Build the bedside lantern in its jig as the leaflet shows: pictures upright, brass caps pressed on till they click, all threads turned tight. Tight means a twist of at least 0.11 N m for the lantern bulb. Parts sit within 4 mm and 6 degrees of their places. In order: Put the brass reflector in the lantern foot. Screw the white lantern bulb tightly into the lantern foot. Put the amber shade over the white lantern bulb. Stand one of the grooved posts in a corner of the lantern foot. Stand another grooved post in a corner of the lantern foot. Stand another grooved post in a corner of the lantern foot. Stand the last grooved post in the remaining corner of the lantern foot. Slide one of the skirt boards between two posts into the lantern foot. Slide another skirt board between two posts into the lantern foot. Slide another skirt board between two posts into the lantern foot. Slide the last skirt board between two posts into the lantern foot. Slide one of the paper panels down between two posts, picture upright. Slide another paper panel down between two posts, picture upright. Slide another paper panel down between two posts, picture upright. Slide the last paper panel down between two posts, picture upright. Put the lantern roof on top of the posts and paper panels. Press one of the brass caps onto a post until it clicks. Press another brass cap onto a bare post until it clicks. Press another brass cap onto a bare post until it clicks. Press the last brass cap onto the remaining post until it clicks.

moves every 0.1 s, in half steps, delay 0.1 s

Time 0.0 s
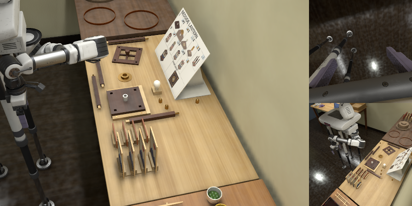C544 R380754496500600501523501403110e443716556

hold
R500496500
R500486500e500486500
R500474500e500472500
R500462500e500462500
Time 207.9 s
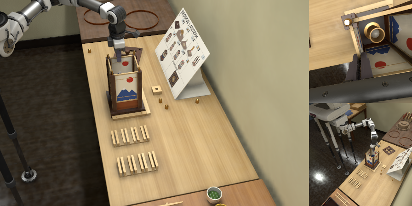C544 R461760591499600499523500403012e385703639

R500500500
hold
hold
hold
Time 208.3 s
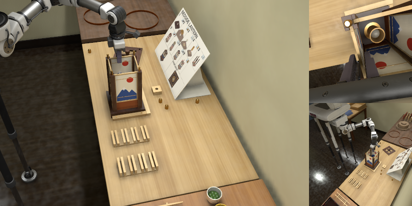C544 R461760591499600499523500403020e385703639

R500470500
R500442508
R502440542500492500500
R504454578500484502528
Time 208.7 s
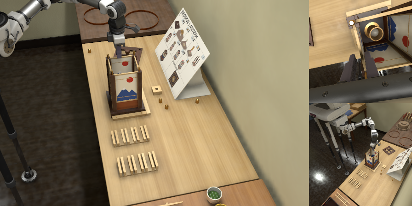C544 R461751595499600499525500403020e383698639

R506472606500480502500
R506490618500480500500
R506506622500478498500
R506522620500476498500
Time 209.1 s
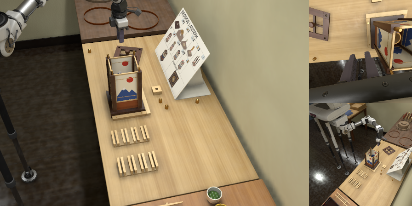C544 R463748619499600499539499408032e376698643

R506544612502476500500
R506564602502476500500
R506580592502478500500
R506588588502478498500
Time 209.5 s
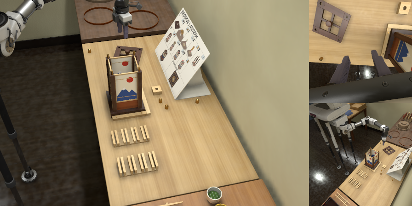C544 R463761642498600499555500416048e374705644

R506590586502478498500
R506590586500476498500
R508590584500476498500
R506590582502478500500
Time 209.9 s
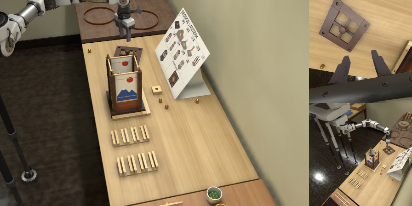C544 R464780660499600499569499427048e376715644

R506588574502482500500
R506582564502484498500
R506568538502490498500
R504552516502494498500
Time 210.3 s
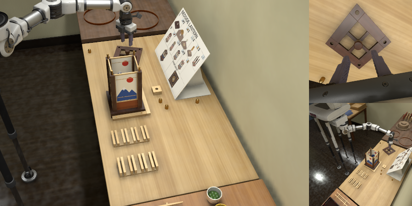C544 R465797674499600499577500436048e382724641

R502530504
hold
hold
hold
R502516500
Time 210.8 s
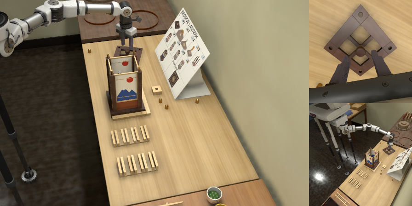C544 R465801674500600500577500436048e382726641

R502534500
R500542500
R500540498
R500536500
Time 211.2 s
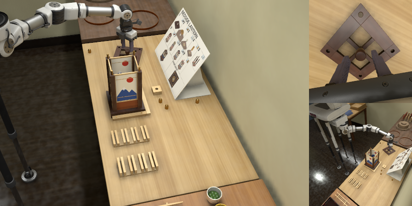C544 R465808674500600500577500436048e384730640

R500532500500500500469
R500520500
hold
R500500500
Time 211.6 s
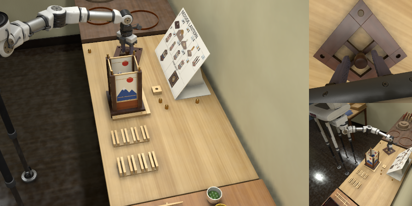C544 R465813674500600500577500436037e385732639

hold
hold
R500494500
R500468498
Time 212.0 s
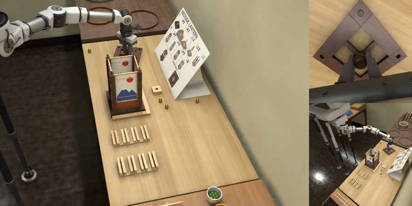C544 R465813674500600500577500436025e385732639

R500438492
R500414468500496500500
R500404440500492502500
R500400424500490502500
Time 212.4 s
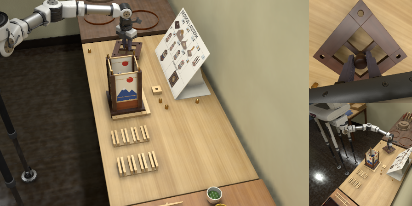C544 R465796667500600501579500439025e379723643

R502398418498490500500
R502398416498490500500
R500398416498490502500
R502398414498490502500
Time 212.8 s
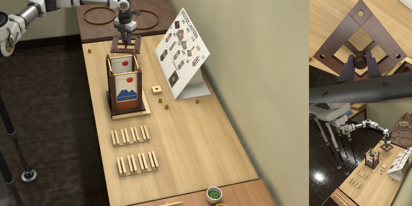C544 R466775650500600501584500445025e375711644

R502398414498490500500
R502398414498488500500
R502400414500488502500e512456488
R504408406500490502500e520458484
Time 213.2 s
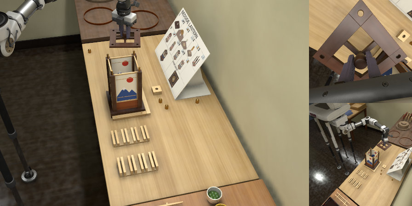C544 R466753632500600501588500452025e376700643

R504420396498490500500e526456480
R504442386498488500500
R502464378498488500500
R504478372498490500500
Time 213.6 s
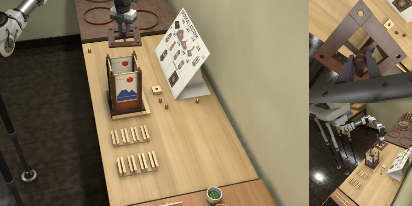C544 R467740608500600500592500460025e382692638

R504482370500490500500
R504480376500490502500
R502482390498490500500
R502506428498494500500
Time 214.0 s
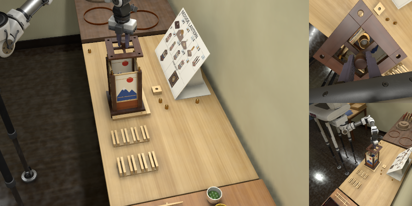C544 R468736581500600500595500467025e393687631

R500528468
R500524492
R500508500
hold
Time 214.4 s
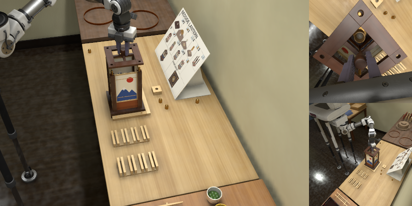C544 R468740577500600500595500468025e395689630

R500500500
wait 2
R500502502
R500506502
R498510502500498498500
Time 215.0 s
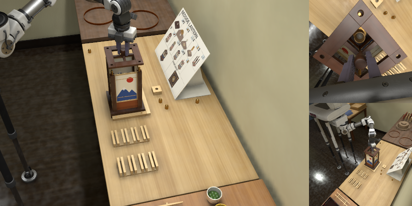C544 R468740577500600500595500468025e395689630

R498510502
R498510502498500498500
R500510500
R500512500
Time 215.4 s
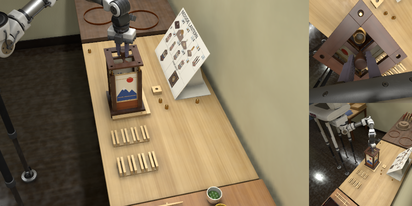C544 R468743578501600499595499469025e394690631

R500512500
R500510500
R500510500
R500510500
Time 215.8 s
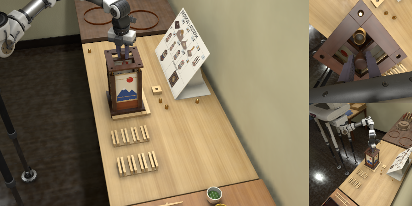C544 R468745578501600499595499469025e394692631

R500510500
R500510500
R500512500
R500512500
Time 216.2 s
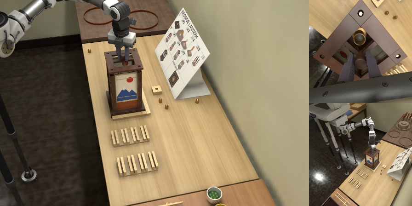C544 R468748578501600499595499469025e394693632

R500510500
R500510500
R500510500
R500508500
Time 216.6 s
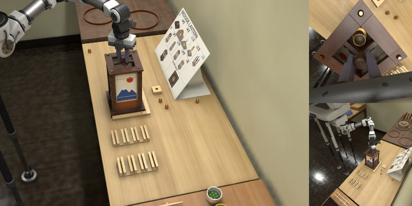C544 R468750578501600499595499469025e394694632

R500508500
R500508500
R500510500
R500500500500500500500
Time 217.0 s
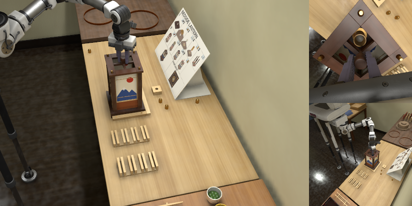C544 R468751578501600500595499468025e395694632

hold
hold
hold
hold
hold
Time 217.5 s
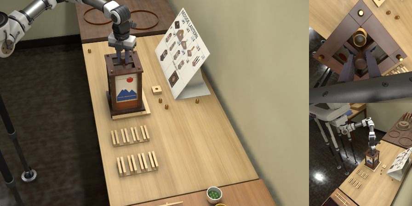C544 R468751578500600500595499468025e395694632

R500500500500500498517
hold
hold
hold
hold
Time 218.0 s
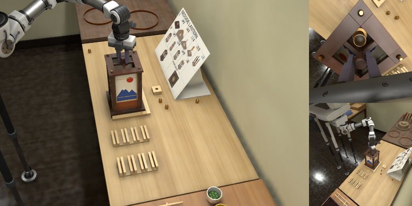C544 R468751578501600500595499469031e394694632

hold
hold
R500480500
R498452502
